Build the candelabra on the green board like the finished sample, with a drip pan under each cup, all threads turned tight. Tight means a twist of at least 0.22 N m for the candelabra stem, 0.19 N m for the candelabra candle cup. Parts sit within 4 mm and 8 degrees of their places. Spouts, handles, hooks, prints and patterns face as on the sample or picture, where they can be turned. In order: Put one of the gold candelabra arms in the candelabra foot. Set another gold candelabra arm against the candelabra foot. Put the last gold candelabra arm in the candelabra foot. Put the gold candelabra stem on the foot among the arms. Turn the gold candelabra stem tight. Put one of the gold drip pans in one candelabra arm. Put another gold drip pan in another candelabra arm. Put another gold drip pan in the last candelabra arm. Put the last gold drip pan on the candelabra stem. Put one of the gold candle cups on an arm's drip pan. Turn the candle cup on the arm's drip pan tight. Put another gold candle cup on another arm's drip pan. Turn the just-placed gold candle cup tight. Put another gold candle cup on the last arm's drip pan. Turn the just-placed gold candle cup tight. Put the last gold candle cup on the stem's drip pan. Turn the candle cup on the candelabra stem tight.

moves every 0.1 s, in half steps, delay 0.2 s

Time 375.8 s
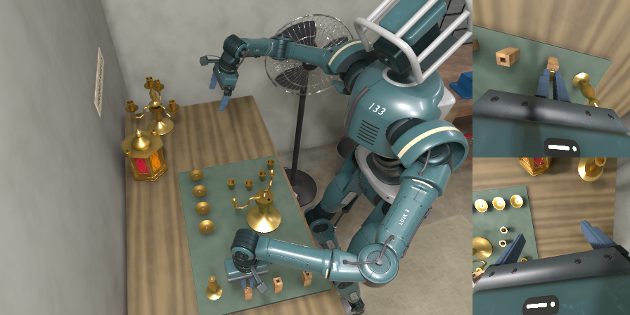C546 R476701523466594500470489595110e538681575 L499752368500600500403499477009e572693351

L500456506500510500500
L503456514501522501500
L508462529501540501500
L514468543500554500500
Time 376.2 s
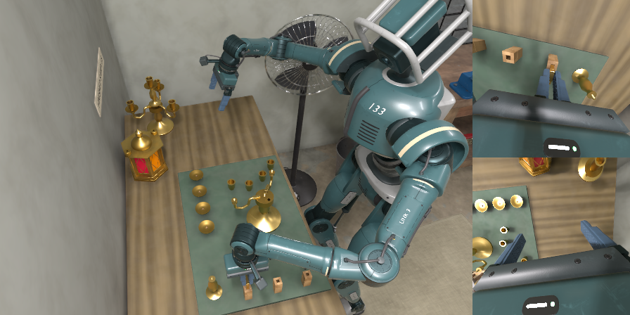C546 R476701523466594500470489595110e538681575 L500744369499600500401499485009e572690350

L517474549499562499500
L517478552500562497500
L516480553501562499500
L516480553501562499500
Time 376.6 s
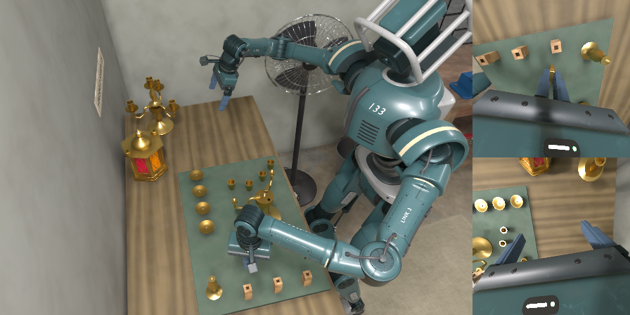C546 R476701523466594500470489595110e538681575 L503739379500600499404500528009e571688350

L517482552501562499500
L517482552501562499500
L517482552500562497500
L518482555500562497500
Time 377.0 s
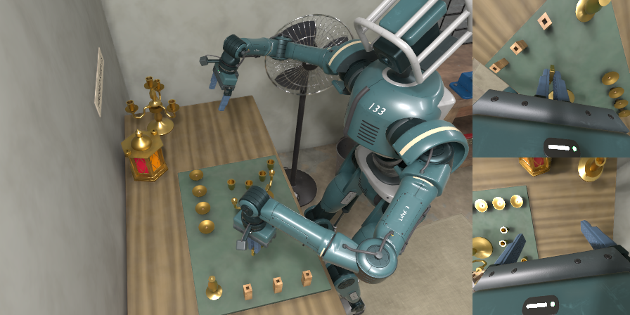C546 R476701523466594500470489595110e538681575 L506735389500600499423501564009e570687350

L518482555501562499500
L517482552501562499500
L517482552500562497500
L519482553500562497500
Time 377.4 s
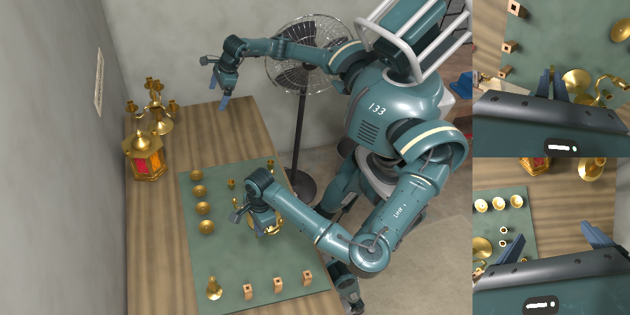C546 R476701523466594500470489595110e538681575 L510732401500600499461501592009e566686353

L518482555501562499500
L516482553501562499500
L517482552501562496500
L519482553501562496500
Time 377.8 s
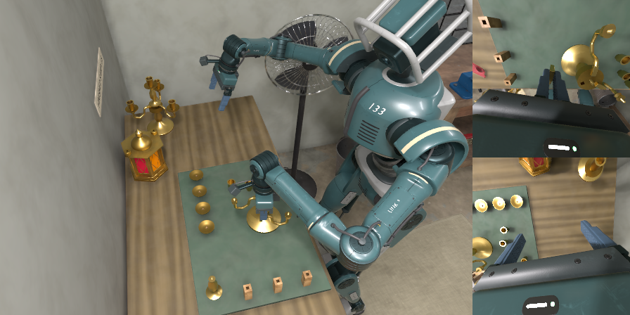C546 R476701523466594500470489595110e538681575 L514728414501600498513502599009e561684358

L516482553500562497500e474484528
L517484552501562499500e475464524
L516484545501554499500e478466523
L513486536500542497500e482484522
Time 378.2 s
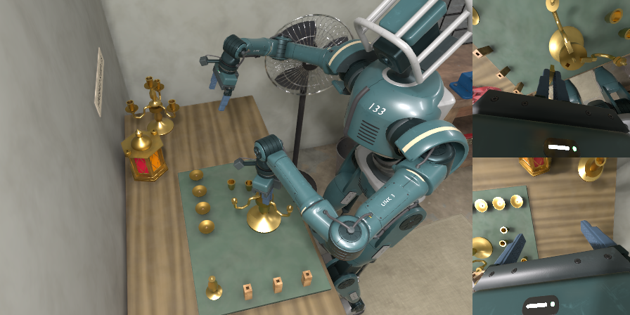C546 R476701523466594500470489595110e538681575 L518724425502600498557501582009e555679363

L508492521500524497500e489494515
L502498507
hold
L500500500500500500500
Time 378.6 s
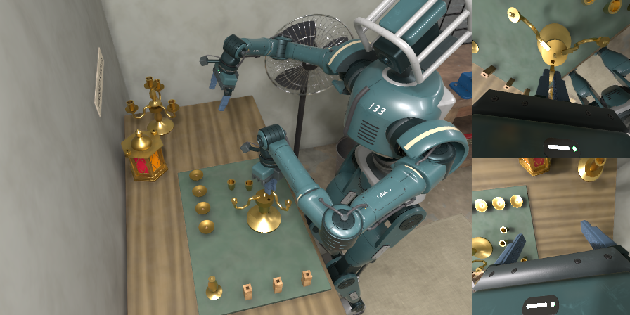C546 R476701523466594500470489595110e538681575 L520722430502600498572500569009e553677366

L500502500
L501512499
L504524498
L503528500
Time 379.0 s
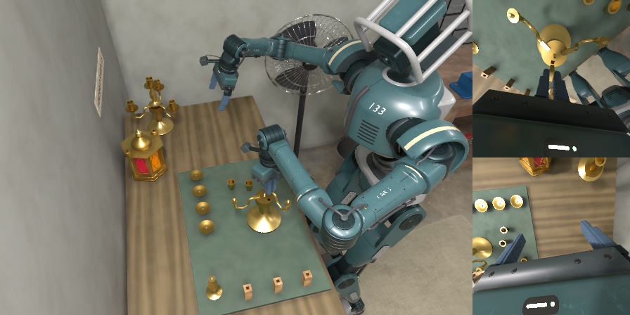C546 R476701523466594500470489595110e538681575 L520723430502600498572500569009e553677366

L501524499501500499500
L500512500
hold
hold
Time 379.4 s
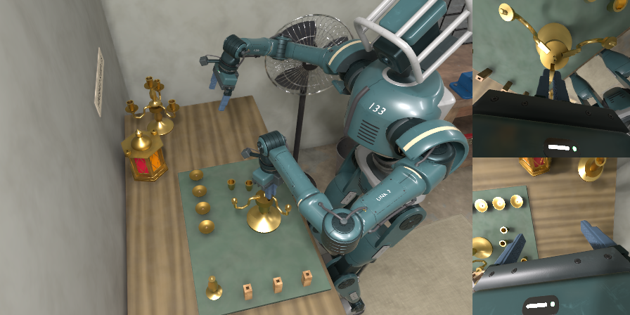C546 R476701523466594500470489595110e538681575 L520729430503600499572499569009e554680366

hold
L500500500
L501502501
L501504501
L500508500
L500510500
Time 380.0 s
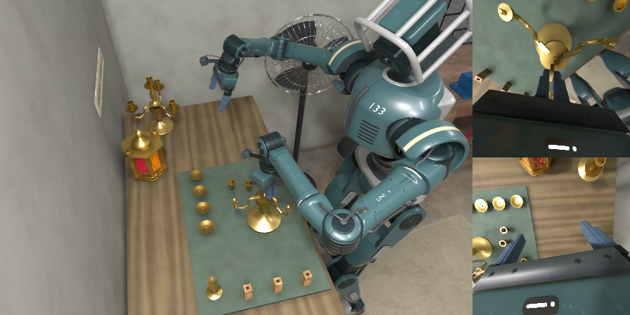C546 R476701523466594500470489595110e538681575 L520729430503600499572499569009e554680366

L501510499
L500510500
L500508500
L500508500
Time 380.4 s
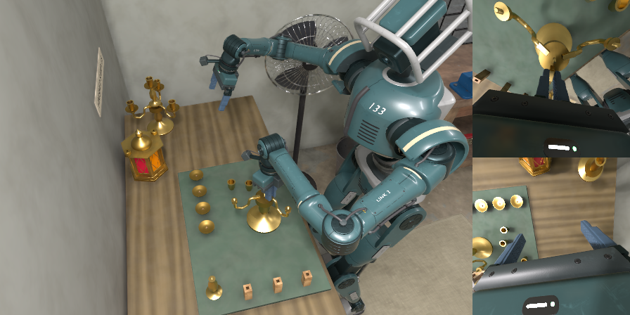C546 R476701523466594500470489595110e538681575 L520731430503600499572499569009e554681366

L500510500
L500510500
L500508500
L500508500
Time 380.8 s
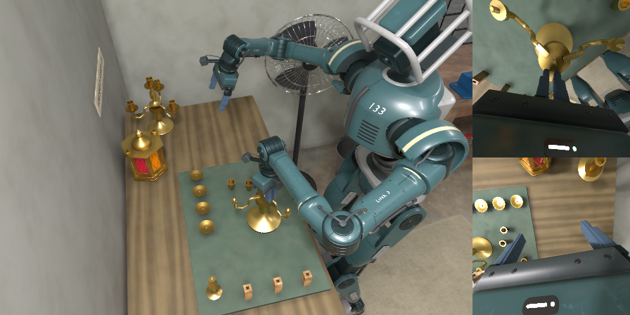C546 R476701523466594500470489595110e538681575 L520734430503600499572499569009e554683366

L500510500
L500498500
hold
hold
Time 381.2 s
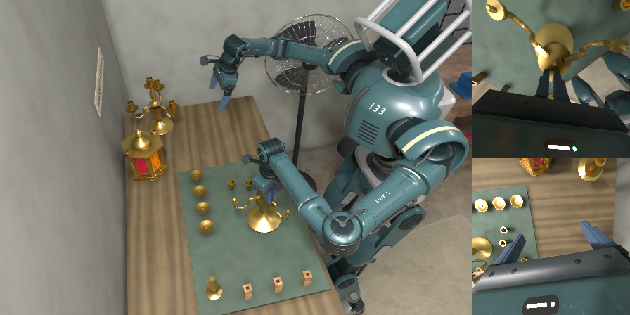C546 R476701523466594500470489595110e538681575 L520735430502600499572499569009e554683366

hold
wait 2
L500500500500500500515
hold
hold
